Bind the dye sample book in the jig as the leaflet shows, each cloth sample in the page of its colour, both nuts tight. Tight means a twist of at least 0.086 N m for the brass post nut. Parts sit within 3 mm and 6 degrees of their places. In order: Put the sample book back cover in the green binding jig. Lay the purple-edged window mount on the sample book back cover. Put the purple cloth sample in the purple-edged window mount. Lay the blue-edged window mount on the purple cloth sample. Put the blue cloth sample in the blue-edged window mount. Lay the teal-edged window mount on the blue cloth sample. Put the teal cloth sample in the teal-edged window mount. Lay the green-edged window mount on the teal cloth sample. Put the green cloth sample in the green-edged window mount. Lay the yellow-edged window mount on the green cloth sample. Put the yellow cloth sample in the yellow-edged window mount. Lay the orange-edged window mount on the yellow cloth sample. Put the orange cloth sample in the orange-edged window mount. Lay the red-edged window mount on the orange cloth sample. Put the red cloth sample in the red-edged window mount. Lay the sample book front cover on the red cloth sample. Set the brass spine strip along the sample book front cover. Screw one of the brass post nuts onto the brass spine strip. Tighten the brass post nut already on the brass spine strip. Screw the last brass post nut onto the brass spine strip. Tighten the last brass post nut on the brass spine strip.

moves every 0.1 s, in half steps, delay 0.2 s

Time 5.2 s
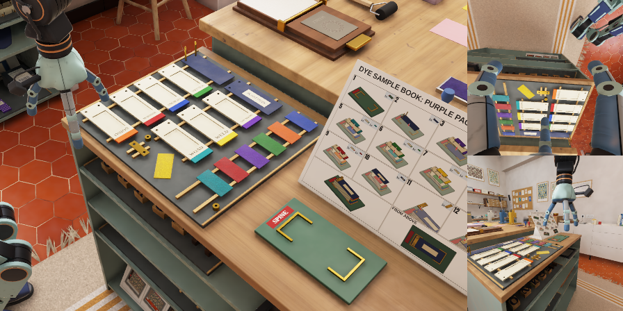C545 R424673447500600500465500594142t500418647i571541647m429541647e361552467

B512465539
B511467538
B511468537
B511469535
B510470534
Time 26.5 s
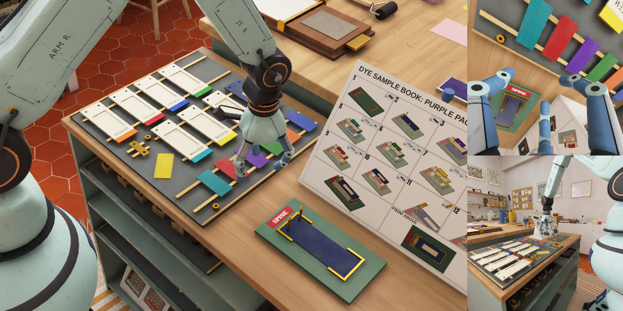C545 R517701448503600502570497571070t500438647i529517647m470517646e468570421

R482508600
R482508602500500502500
R484508605
R484508605
R484508601
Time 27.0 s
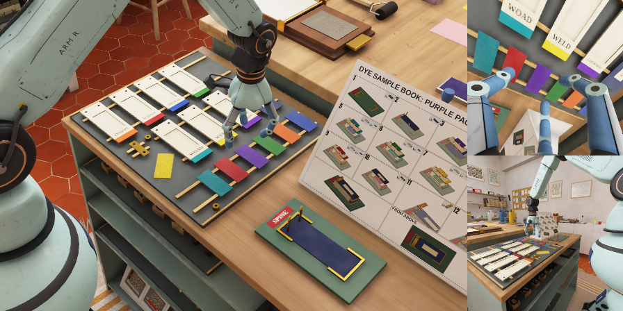C545 R511704476501600500570499571070t500438647i529517647m470517646e465577435

R484508601500498502500
R484510601
R486516593
R487520581
R491524555502500500500
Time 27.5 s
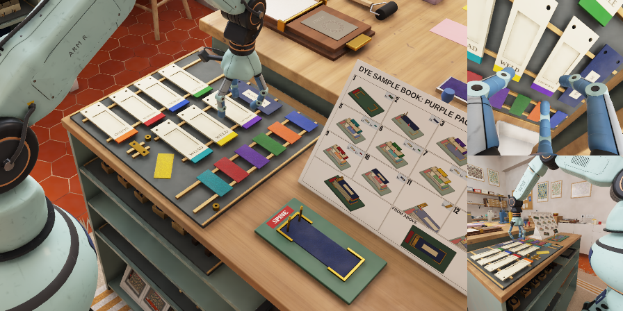C545 R507706505500600499570500572070t500438647i529517647m470517646e463589449

R495528530
R498518512
hold
R500500500
hold
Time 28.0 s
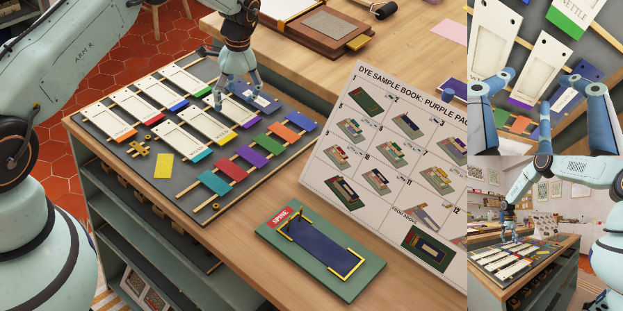C545 R506712515500600500570500572070t500438647i529517647m470517646e463601457

R500502500
R502510498
R505518497
R504522499
R502522500
R500518500
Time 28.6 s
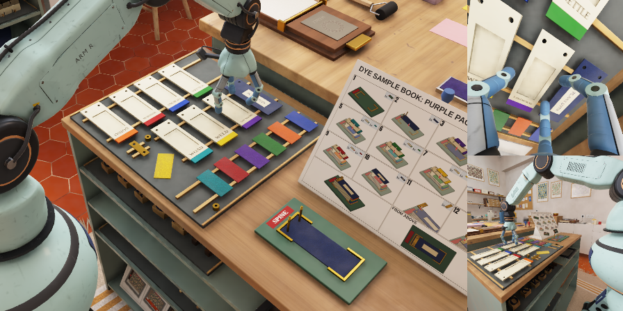C545 R506714515500600500570500572070t500438647i529517647m470517646e463602457

R500512500
R500506500
hold
hold
Rt500511500
